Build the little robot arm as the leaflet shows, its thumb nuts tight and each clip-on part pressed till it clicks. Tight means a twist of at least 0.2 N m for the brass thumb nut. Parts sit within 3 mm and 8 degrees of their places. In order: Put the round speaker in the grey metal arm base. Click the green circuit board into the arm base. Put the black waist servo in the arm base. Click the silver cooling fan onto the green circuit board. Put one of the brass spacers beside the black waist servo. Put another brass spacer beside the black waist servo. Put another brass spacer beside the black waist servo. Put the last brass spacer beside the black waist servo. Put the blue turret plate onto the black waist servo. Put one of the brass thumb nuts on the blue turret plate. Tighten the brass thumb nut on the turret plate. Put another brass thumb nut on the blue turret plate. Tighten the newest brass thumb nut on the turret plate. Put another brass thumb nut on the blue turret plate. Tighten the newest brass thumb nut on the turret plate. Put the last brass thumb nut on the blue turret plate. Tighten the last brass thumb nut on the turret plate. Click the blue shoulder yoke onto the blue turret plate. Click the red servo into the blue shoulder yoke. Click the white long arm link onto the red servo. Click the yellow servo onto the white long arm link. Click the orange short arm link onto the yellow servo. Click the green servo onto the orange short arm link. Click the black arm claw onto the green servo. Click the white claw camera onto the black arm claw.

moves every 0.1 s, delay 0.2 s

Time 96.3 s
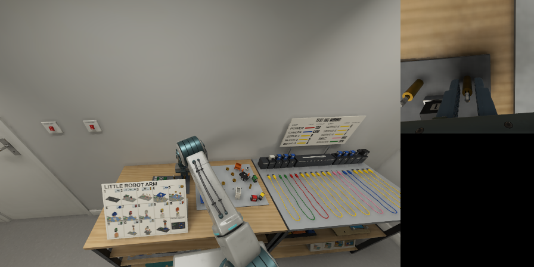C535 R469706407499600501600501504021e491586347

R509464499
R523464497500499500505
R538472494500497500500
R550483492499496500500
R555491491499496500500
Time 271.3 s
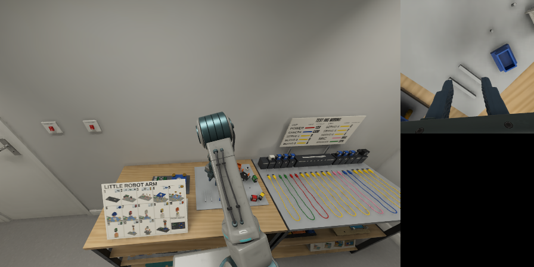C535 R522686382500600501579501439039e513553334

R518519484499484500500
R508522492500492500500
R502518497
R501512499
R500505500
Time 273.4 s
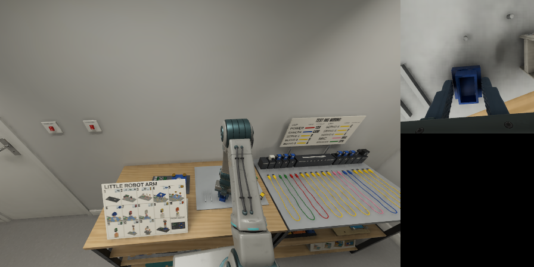C535 R535708372500600501596500473034e531565347

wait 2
R500491501
R498482502
R492472508500499500500
R484469515500498500500
R473473525500496500500
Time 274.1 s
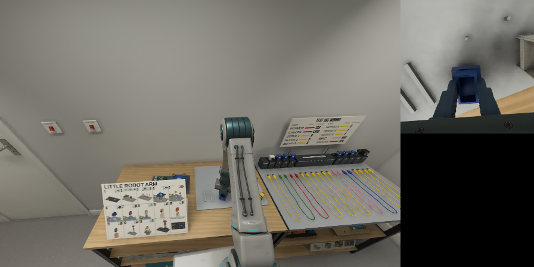C535 R535703373500600501596501473026e530562345

R463481530500494500500
R457488532500494500500
R455490531500494500500
R452490527500494500500
R451489524500494500500
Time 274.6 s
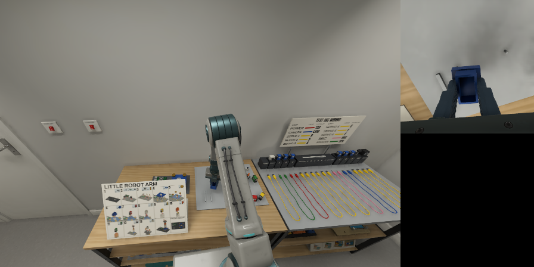C535 R518692386500600501598501480026e517558340

R449489520500494500500
R448489517500493500500
R447490513500493500500
R446490510500494500500
R446490506500494500500
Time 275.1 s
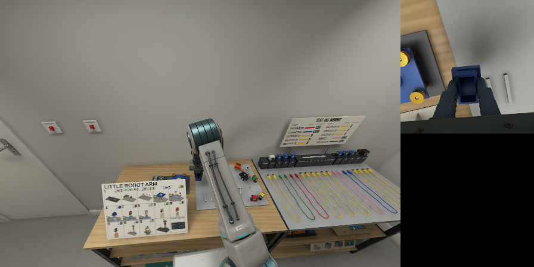C535 R492687396500600500600500492026e503562339

R447490502500494501500
R452495499500495501500
R459501498500496500500e478511494
R472510498500497500500e481513497
R484517499e488514502
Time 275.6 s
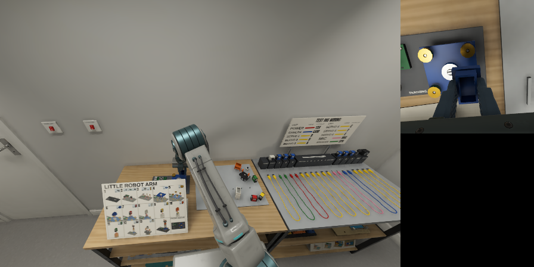C535 R466683397499600500600501502026e491566335

R494516500501499500500
R499511500
R500505499
hold
hold
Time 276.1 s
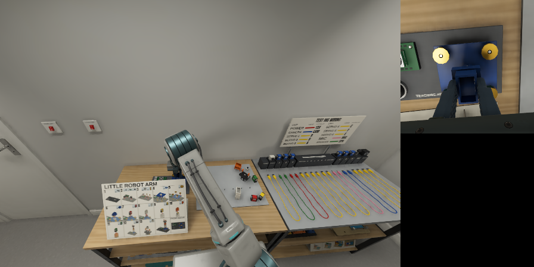C535 R460689397500600500600500504026e485572336

hold
hold
R500503500500500501500
R500507500
R500509500
R500508500
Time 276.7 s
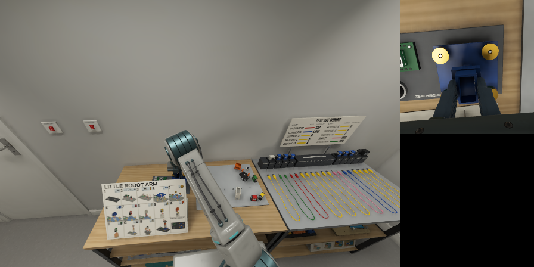C535 R460690397499600500600501504026e485572336

R500506500
R500506500
hold
hold
hold
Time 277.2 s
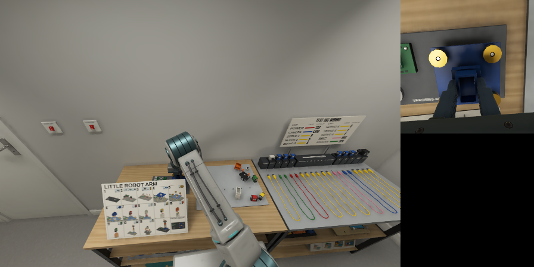C535 R460694397499600500600501504026e484574337

R500504500
R500507500
R500509500
R500511500
R500513500
R500513500
hold
